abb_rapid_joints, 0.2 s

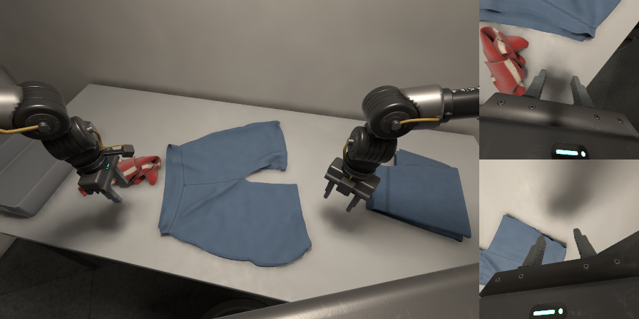R joints 93 54 -115 125 -71 -5 30, 374 -336 124, -10 4 -99, -77 -63 6, 55. L joints 101 35 -124 105 -57 5 -118, 502 257 142, -2 -9 -100, -99 12 1, 48. Torso joints 806. Base. Head -10 52. Camera 124 -13 695, 61 -11 -79, -17 -98 0
T_ROB_R: MoveAbsJ [92.6,53.6,-114.6,125.1,-70.5,-5.2,29.8], vmax, fine, tool0;
T_ROB_R: g_MoveTo 54.9;
T_ROB_L: MoveAbsJ [101.2,34.8,-123.9,105.1,-57.0,4.8,-118.3], vmax, fine, tool0;
T_ROB_L: g_MoveTo 48.3;
Set_torso [806.3];
Set_base [0.0,0.0,0.0];
Set_head [-10.1,52.0];

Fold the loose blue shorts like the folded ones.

T_ROB_R: MoveAbsJ [91.8,53.7,-114.4,126.9,-70.7,-4.6,34.3], vmax, fine, tool0;
T_ROB_L: MoveAbsJ [101.2,35.8,-123.8,108.0,-57.5,4.0,-116.8], vmax, fine, tool0;
